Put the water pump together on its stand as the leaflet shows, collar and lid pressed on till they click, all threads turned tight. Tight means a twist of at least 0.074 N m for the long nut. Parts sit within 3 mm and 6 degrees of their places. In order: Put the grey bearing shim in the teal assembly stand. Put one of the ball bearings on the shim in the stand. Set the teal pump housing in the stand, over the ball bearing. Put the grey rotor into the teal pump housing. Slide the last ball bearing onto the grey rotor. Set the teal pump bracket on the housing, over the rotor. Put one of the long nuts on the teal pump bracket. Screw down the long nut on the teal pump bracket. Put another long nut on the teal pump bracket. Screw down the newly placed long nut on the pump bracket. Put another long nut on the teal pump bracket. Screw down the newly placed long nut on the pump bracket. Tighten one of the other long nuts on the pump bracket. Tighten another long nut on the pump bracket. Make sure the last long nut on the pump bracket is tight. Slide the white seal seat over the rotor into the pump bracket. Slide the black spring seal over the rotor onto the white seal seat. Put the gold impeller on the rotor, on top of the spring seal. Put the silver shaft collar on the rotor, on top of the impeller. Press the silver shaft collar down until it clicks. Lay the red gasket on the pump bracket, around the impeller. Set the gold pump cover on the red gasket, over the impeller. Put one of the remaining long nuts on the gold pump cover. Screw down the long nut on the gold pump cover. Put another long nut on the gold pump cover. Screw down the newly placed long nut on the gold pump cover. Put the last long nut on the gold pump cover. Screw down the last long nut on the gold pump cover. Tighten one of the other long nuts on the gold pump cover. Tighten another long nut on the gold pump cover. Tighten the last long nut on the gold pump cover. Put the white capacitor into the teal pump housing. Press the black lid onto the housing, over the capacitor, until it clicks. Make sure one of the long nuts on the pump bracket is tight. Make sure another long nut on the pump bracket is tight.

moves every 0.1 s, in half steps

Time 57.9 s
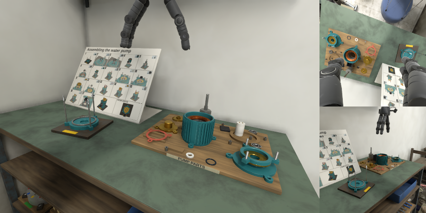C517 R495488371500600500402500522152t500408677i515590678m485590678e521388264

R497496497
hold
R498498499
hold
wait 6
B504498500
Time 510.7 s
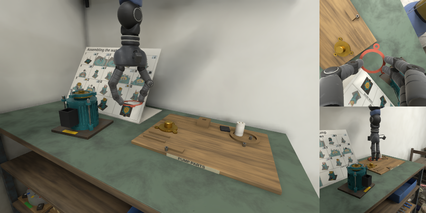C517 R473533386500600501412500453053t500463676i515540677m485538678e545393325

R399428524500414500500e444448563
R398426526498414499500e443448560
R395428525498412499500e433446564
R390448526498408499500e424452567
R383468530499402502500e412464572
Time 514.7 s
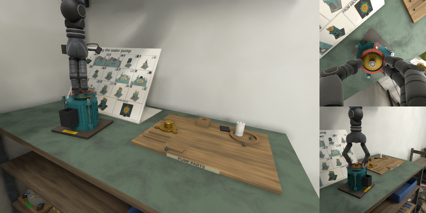C517 R423530400499600500538500408058t500460676i515541678m485539678e504383361

Rt500494500m500504500
Rt500495501
R507480498t500508500i500491500m500491500
R523448499501502498500t500502500i500499500m500499500
R555432498501508498500t500506499i500496499m500497500
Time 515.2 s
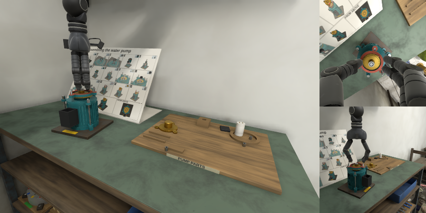C517 R427523400500600500537500407056t500460677i515538678m485538678e507380359

R593440496500512500500t500508498i500494498m500494499e572460440
R618470497500514500500t500505500i500495500m500496500e583480433
R624506497498514499500t500504501i500496501m500496501e576506439
R623534499498514499500t500498501i500502501m500501501e571526444
R621544500500514500500t500502500i500499500m500498500e576558439
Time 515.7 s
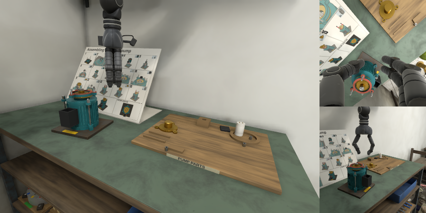C517 R460523400499600500525500403046t500466676i515534678m485534678e527376342

R618548497501514498500i500498500m500497500e578568435
R618550495501514498500m500498500e566570438
R618552497501512498500t500505499i500496499m500496499e560570438
R616556497501512498500t500501500i500499500m500499500
R609564497502512499500t500499500
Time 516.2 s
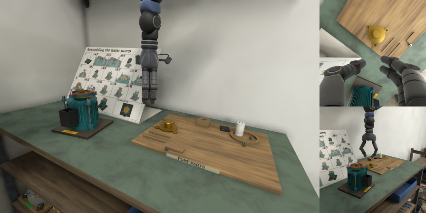C517 R492538399499600500513500401039t500469676i515531678m485531678e544393326

R601576498502512499500t500498501
R580580499501510498500
R555572498501508498500
R528550498e509558484
R509520498e508542486
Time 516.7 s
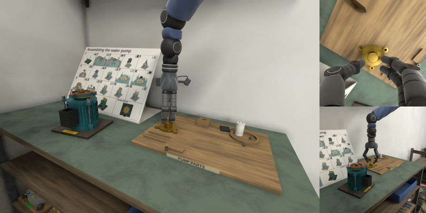C517 R509556399499600499506499400041t500468677i515531678m485531678e549407320

R501502498e501514498
hold
hold
R504514499500502500500
R512526503
